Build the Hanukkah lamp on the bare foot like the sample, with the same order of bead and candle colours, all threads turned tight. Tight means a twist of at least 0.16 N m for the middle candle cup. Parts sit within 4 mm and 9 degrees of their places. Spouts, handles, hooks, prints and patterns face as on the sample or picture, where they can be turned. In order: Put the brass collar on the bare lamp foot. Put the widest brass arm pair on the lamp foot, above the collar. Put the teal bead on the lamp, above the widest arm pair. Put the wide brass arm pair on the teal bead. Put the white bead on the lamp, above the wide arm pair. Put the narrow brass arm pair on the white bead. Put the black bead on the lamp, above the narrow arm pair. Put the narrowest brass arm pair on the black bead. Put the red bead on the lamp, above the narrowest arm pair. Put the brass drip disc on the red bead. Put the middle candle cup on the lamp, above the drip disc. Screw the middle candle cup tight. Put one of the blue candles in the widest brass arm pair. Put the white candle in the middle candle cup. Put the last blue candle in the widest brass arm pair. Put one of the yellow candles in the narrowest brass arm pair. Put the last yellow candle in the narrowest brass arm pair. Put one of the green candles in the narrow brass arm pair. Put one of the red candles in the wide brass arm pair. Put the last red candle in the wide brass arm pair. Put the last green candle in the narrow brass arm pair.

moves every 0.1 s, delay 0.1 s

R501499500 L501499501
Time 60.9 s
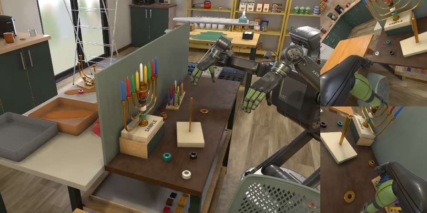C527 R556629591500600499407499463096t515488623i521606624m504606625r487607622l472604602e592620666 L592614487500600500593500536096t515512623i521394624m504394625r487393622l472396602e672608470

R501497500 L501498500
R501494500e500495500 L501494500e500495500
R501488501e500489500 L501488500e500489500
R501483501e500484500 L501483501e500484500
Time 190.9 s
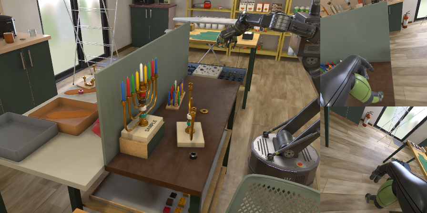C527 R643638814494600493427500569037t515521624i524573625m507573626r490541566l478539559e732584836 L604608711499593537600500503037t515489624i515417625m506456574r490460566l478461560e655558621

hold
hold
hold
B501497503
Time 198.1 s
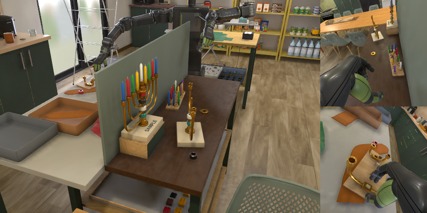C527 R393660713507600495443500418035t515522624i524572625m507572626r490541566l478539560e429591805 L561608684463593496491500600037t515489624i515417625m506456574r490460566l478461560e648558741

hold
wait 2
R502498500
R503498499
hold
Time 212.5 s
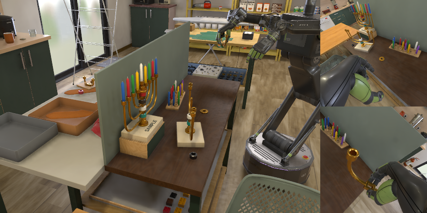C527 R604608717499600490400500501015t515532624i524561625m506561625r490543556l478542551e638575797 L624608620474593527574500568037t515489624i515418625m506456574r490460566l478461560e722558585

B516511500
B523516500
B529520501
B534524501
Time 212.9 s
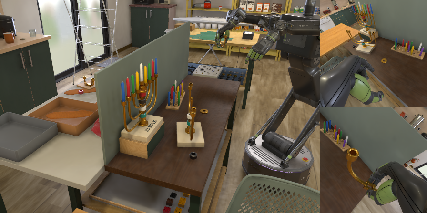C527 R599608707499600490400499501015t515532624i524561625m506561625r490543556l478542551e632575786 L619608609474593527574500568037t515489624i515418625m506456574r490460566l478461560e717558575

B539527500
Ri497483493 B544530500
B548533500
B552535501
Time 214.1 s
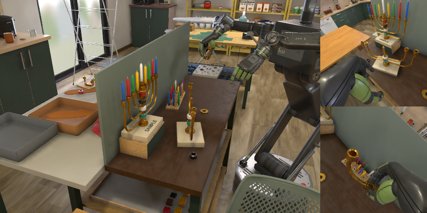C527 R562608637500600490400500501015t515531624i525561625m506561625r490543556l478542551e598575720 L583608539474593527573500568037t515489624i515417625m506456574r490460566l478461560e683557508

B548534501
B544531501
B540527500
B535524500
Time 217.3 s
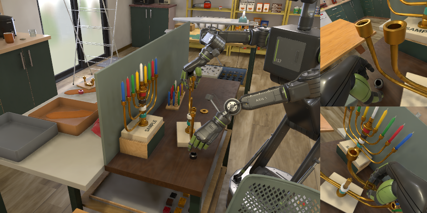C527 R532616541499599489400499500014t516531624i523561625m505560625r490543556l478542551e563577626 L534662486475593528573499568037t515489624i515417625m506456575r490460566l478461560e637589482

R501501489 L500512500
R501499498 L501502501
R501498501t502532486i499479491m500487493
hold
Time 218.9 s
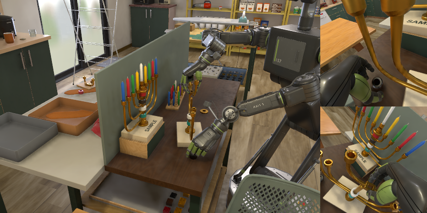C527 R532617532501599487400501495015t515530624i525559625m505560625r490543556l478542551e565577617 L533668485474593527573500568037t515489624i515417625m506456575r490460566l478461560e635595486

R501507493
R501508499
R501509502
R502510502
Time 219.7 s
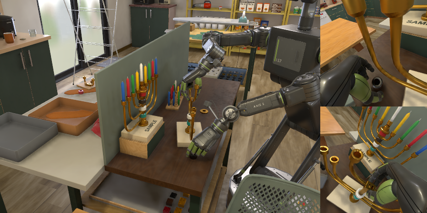C527 R531625529501599486400500492015t516531624i525560625m505560624r490543556l478542551e565581615 L533667485474593527573500568037t515489624i515417625m506456575r490460566l478461560e635595486

R503534499
R503522500
R503513501
R503509500i495480492m501486494
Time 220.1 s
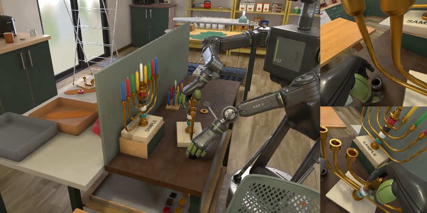C527 R531639529502599487400501492015t516531624i525561625m505560624r490543556l478542551e565587615 L533668485474593527573500568037t515489624i515417625m506456575r490460566l478461560e635595486

R503505500
hold
hold
hold
R502498500500502500500
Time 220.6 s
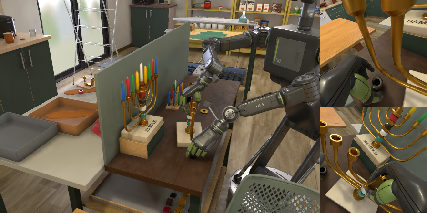C527 R532641529502599487400501492015t516531624i523561625m507561625r490543556l478542551e566589615 L533668485474593527573500568037t515489624i515417625m506456575r490460566l478461560e635595486

R503498500500504500500
hold
hold
R502499500t501525490i498484494m499489495 L502503502t500494500i500506500
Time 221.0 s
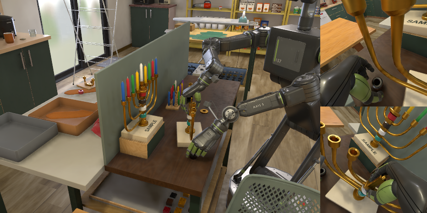C527 R532641529501599487400501496015t516531624i523561625m507561625r490543556l478542551e566589614 L533668485474593527573500568037t515489624i515417625m506456575r490460566l478461560e635595486

Rt500509498i499495499m500496499 L503508503t500488500i500512500
Rt500499500i500501500m500501500 L503509503t500488500i500512500
Rt500497500i499503500m500503500 L502507501t500490500i500513500
Rt500495500i500505500m500504500 L502504501t500491500i500506500
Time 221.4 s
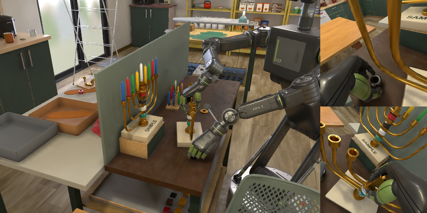C527 R532641529502599487400501496019t516529625i523564626m507563626r490543556l478542551e566589614 L533672485474593527573500568018t515477624i515431626m506456574r490460566l478461560e635597487

Rt500492499i500508499m500508499r500499502l501498502 L502501501t500498500i500502500
Rt500495500m500506500r500498506l500499503 Lt500496499i501507498m500500499r500500499l501499499
Ri500503500r500499504l500498506 Lt501490497i502514496m500500497r500500497l501500497
Lt501485496i503518495l501500497
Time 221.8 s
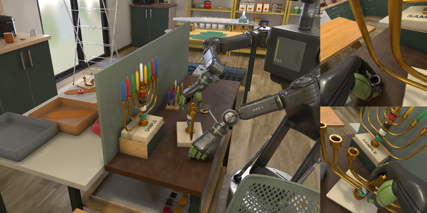C527 R532641529502599487400501495033t515523624i523571625m507570625r490541560l478540554e566589614 L533672485474593527573500568017t515476624i515432625m507456574r490460565l479461559e635598487

Ri500499500r500500502l500500503 Lt501484496i502516496m500500497r500500497l501500497
Rt500501500l501500502 Lt501483495i502517495m500500497r500500497l501500497
Rr500500502 Lt501483496m500500497r500500497
R501497501r500500502l501500501 Lm500500497r500500497l500500498
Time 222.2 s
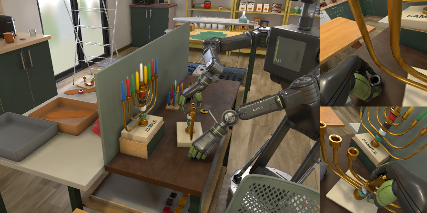C527 R532641529502599487400501496032t515523624i523570625m507570625r490541563l478539558e566589614 L533672485474593527573500568016t515476624i515433625m507456569r490460561l479461555e635598487

R501488503r500500502l500500501
R500476504r500500502 Lm500500497r500499497l500499498
R500462506500499499500
R501453508500498498500r500499501 Lm500500497
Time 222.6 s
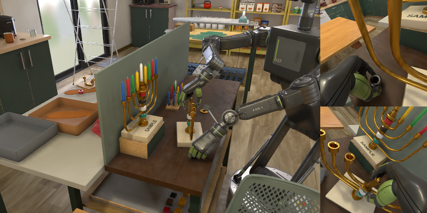C527 R532632530502599487400502495032t515524624i523570625m507570625r490541565l478539559e565584615 L533672485474593527573500568016t515476624i515434625m507456566r490460558l479460552e635598487

R503449510500497497500r500499501l501500500 Lm500500497r499499499l500499499
R507451513500497497500 L502498501e497497503
R519464518500496496500 L503489502
R531483522500496496500 L506478504500499500500m500499499r500498499l500499499
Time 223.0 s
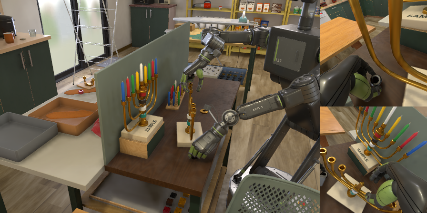C527 R536612536507599487401506490032t515524624i523570625m507570625r490540566l479539559e564574621 L534671486474593528573500568016t515476624i515434625m507456563r490459557l478459552e635596487

R538506523500497496500 L514467510500497500500
R539522521499497497500 L522461517500496500500
R537532522500497497500e498522522 L526460520500495500500
R533534524500497497500 L526460522500494500500
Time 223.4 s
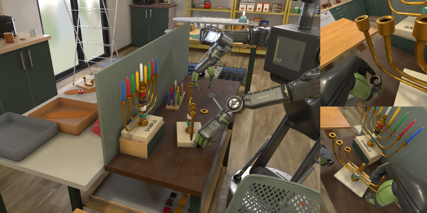C527 R550618544512598486401510486032t515524624i523570625m507570625r490540566l479539559e563577629 L540658490473593526570500572017t515476624i515434625m507455562r490457556l478458551e639588480

R528534528500497497500 L521461525500494500500e507476492
R524533532500497497500 L515460527500494500500e501475499
R519533537500498497500 L508459529500494500500e495475505
R514532540500498497500 L503459531501495500500
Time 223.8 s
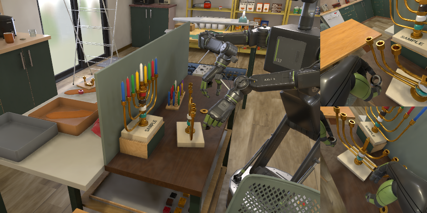C527 R562635558516598487403514482032t515524624i523570625m507570625r490540566l479539559e564587645 L548640502470592523562501579017t515476624i515434625m507455562r490457556l478458551e644575476

R511529542500497497500 L497459533501495500500
R510526541500497497500 L493462533500494499500
R510519533500498498500 L489464533500494499500
R509511524 L487467531500495500500e478484527
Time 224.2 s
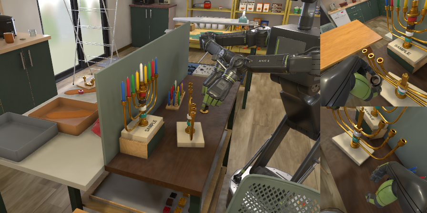C527 R567646575520597487404517478032t515524624i523570625m507570625r490540566l479539559e569591663 L545623516468593521555500583016t515476624i515434625m507455562r490457556l478458551e636567484

R506505512 L486479524e482488524
R503501503 L487491516
L493498506500499500500
L499499501
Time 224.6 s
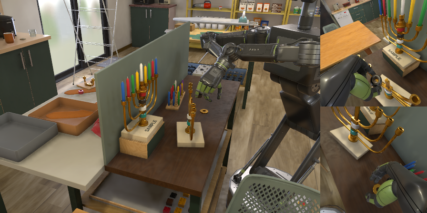C527 R568648578521597487404517478032t515524624i523570625m507570625r490540566l479539559e570592666 L539618524468593520553500585016t515476624i515434625m507455562r490457556l478458551e631564491

hold
hold
hold
hold
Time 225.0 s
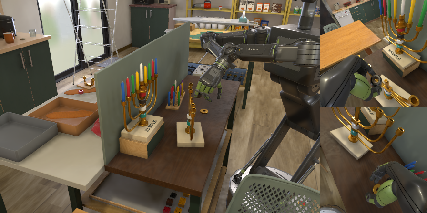C527 R568647578521597487404517478032t515524624i523570625m507570625r490540566l479539559e570592666 L539618524467593519552501585016t515476624i515434625m507455562r490457556l478458551e631564492

L492498505
L484499510
L486503510
L493508506
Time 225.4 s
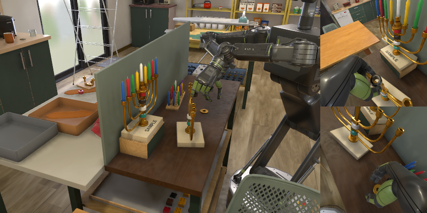C527 R568647578521597487404517478032t515524624i523570625m507570625r490540566l479539559e570592666 L534618527468593520552500585016t515476624i515434625m507455562r490457556l478458551e628565495

L498509502
L501509499
L502510499
L502512499
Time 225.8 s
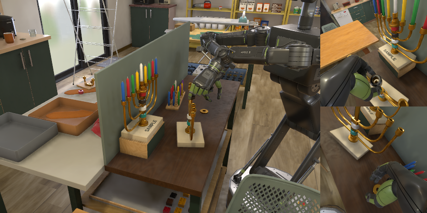C527 R568647578521597487404517478032t515524624i523570625m507570625r490540566l479539559e570592666 L533622527468593519552500585016t515476624i515434625m507455562r490457556l478458551e626568498

L501518500
L501525500e497511503
L502527500
L502523500
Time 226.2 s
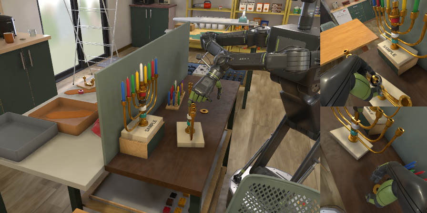C527 R568647578521597487404517478032t515524624i523570625m507570625r490540566l479539559e570592666 L533633528468593519552501585016t515476624i515434625m507455562r490457556l478458551e625573498

L502516500
L502509499
L502504499
hold
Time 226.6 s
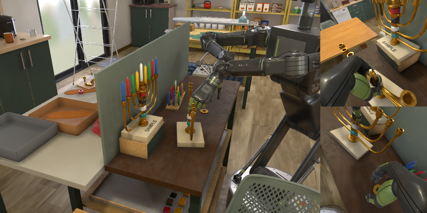C527 R568647578521597487404517478032t515524624i523570625m507570625r490540566l479539559e570592666 L533639527467593520552500585016t515476624i515434625m507455562r490457556l478458551e625576498

hold
Lt500491498i501509498
L501499500t501500500i500501500
Lt500502500i500498500
Lt500504500i500496500
Lt500508500i500491500m500501503r500501502l500501501
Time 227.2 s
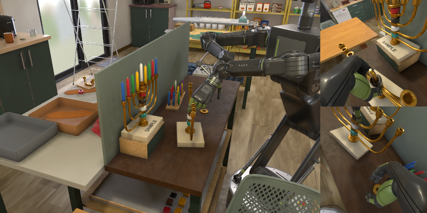C527 R568647578521597487404517478032t515524624i523570625m507570625r490540566l479539559e570592666 L533639528467593519552501585020t515478624i515431625m507455562r490457556l478458551e624576499

Li500491500m500502507r500503503l501503503
Lt500503500i500495500m500502507r500502506l501502505
Lm500500506r500501504
L503492499t500499500m499499505r500500503l500500502
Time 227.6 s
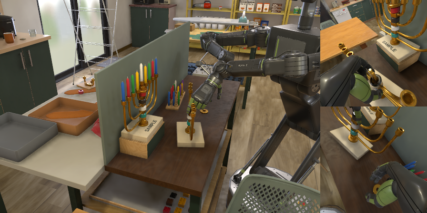C527 R568647578521597487404517478032t515524624i523570625m507570625r490540566l479539559e570592666 L533639528468593519552500585029t515484624i515423626m507457569r490460560l479461554e624576499

L504482498500502500500r500500502l500500502
L509479496499506500500m500500502r500500502
L517485495497512499500m500500501r500500502l500500502
L524492494496517499500m500500501r500500502e518488476
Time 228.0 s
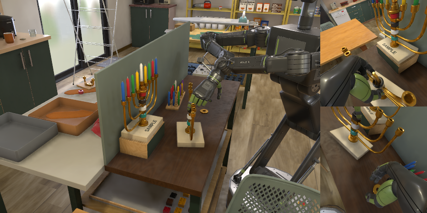C527 R568647578521597487404517478032t515524624i523570625m507570625r490540566l479539559e570592666 L535633527468593520556501583029t515484624i515423626m506457573r490460563l478461557e626573496

L528498493495518499500r500500502l501500502
L531502493495519499500
L532503493495519499500
L532504493495519499500
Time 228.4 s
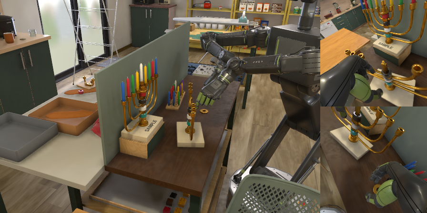C527 R568647578521597487404517478032t515524624i523570625m507570625r490540566l479539559e570592666 L546632524475595521575506565029t515484624i515423626m506457574r490460566l479461559e635569484

L532505495496518499500
L532505497496518498500e523496482
L531505499495518498500e522492485
L531504502495519499500e521493487
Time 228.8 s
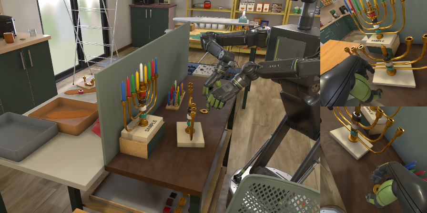C527 R568647578521597487404517478032t515524624i523570625m507570625r490540566l479539559e570592666 L560635522482596520591508542029t515484624i515423626m506457574r490460566l479461559e647568474

L531505504495519499500
L530504506495518499500
L530505508495518498500
L529506510495518498500
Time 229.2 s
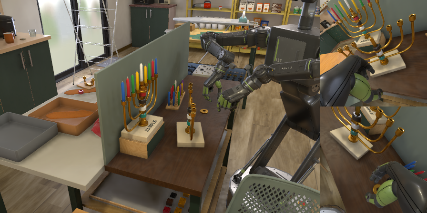C527 R568647578521597487404517478032t515524624i523570625m507570625r490540566l479539559e570592666 L573637524489598516599509514029t515484624i515423626m506457574r490460566l479461559e655566469

L528505513495519499500e509493497
L528505516496519499500e506491499
L528505518496518498500
L528505518495518498500
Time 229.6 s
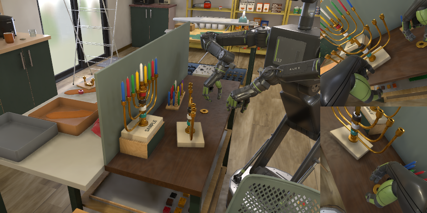C527 R568647578521597487404517478032t515524624i523570625m507570625r490540566l479539559e570592666 L587640530495599511598507482029t515484624i515423626m506457574r490460566l479461559e660563467

L527506519495518499500
L526507518495519499500
L524509517495518499500
L519511513496516499500e491493506
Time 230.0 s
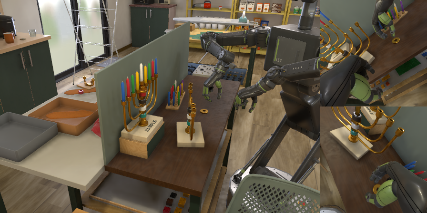C527 R568647578521597487404517478032t515524624i523570625m507570625r490540566l479539559e570592666 L597642536498600505591504459029t515484624i515423626m506457574r490460566l479461559e660561468

L512511509497512499500
L506508504498508499500
L503504501
hold
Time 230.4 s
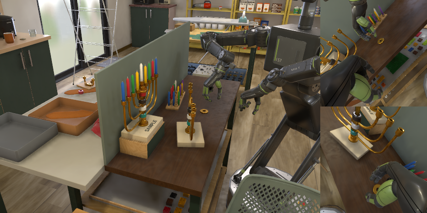C527 R568647578521597487404517478032t515524624i523570625m507570625r490540566l479539559e570592666 L603647540500600500582500442029t515484624i515423626m506457574r490460566l479461559e656559470

hold
B499499500
B495497501
B490495503
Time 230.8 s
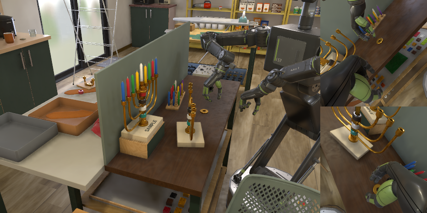C527 R568648578521597487404518478032t515524624i523570625m507570625r490540566l479539559e571592667 L603647540500600500581500442029t515484624i515423626m506457574r490460566l479461559e656559471

B484492505
B479488506
B474485507
B469482509
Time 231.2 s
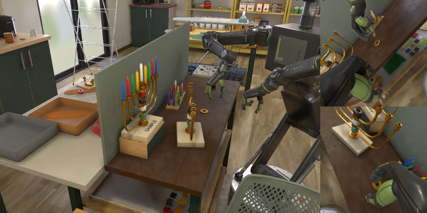C527 R573647583521597488404517476032t515524624i523570625m507570625r490540566l479539559e573592671 L608647546500600501582500443029t515484624i515423626m506457574r490460566l479461559e662559476

B464480510
B459477511
B456476512
B452473514
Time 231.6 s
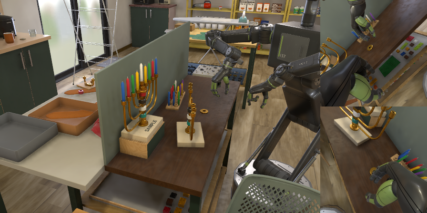C527 R583647596521597488405517474032t515524624i523570625m507570625r490540566l479539559e580592682 L619647560500600500584500446029t515484624i515423626m506457574r490460566l479461559e674559490

B449471514
B446469515
B443468516
B441466517
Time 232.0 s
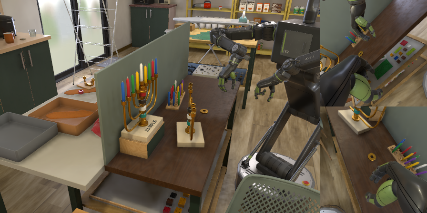C527 R597647614522597489406517469032t515524624i523570625m507570625r490540566l479539559e590592699 L635647579500600500586500450029t515484624i515423626m506457574r490460566l479461559e692559512

B439465517
B438465517
B437464518
B436463518
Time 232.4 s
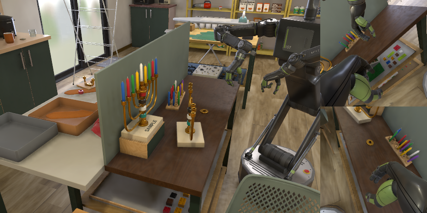C527 R613647639522597491408517464032t515524624i523570625m507570625r490540566l479539559e603592726 L653647607500600500589500455029t515484624i515423626m506457574r490460566l479461559e717559546

B436464518
B436464518
B438464518
B439464517
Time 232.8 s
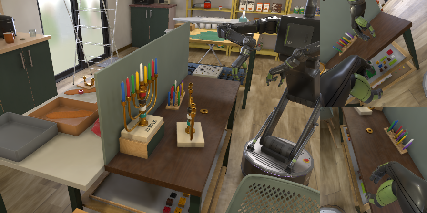C527 R626647660523597491410517459032t515524624i523570625m507570625r490540566l479539559e610592743 L668647629500600500591500459029t515484624i515423626m506457574r490460566l479461559e731559568

B440466516
B442468516
B445469515
B448470515
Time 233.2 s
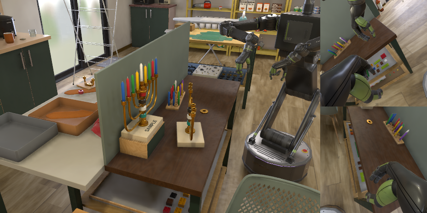C527 R638647682523597493412517455032t515524624i523570625m507570625r490540566l479539559e618592765 L681647654500600500593500464029t515484624i515423626m506457574r490460566l479461559e748559596

B452472514
B455475513
B458477511
B464480510
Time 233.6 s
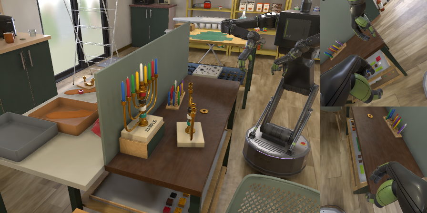C527 R648647703523597494414517451032t515524624i523570625m507570625r490540566l479539559e625592788 L692647677500600500595500468029t515484624i515423626m506457574r490460566l479461559e763559625

B468482509
L501500499 B472485508
B478487506
B483490505
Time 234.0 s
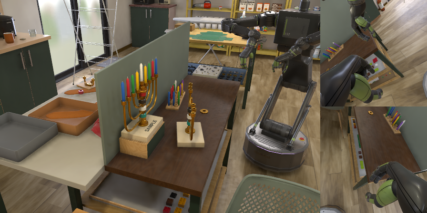C527 R653647714523597494416517449032t515524624i523570625m507570625r490540566l479539559e628592798 L697647689500600500595500470029t515484624i515423626m506457574r490460566l479461559e770559639

B488493503
B493497502
hold
hold
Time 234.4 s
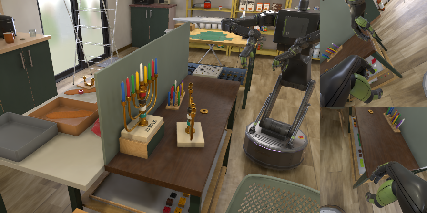C527 R654647717524597494416517449032t515524624i523570625m507570625r490540566l479539559e628592801 L699647693500600500596500471029t515484624i515423626m506457574r490460566l479461559e771559643

hold
hold
hold
hold
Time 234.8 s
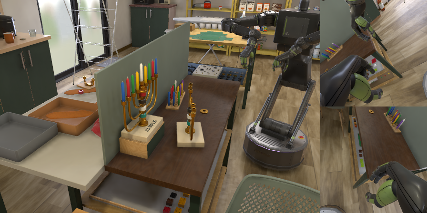C527 R654647717524597494416517449032t515524624i523570625m507570625r490540566l479539559e628592801 L699647692500600500596500471029t515484624i515423626m506457574r490460566l479461559e772559643

B500499500
B500496500
B500493501
B500490501
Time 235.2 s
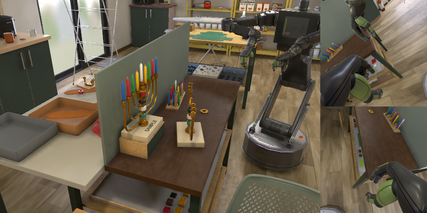C527 R653647717523597495416517449032t515524624i523570625m507570625r490540566l479539559e627592802 L698647693500600501596500471029t515484624i515423626m506457574r490460566l479461559e771559644

B501487501
B501484501
B500481502
B500478502
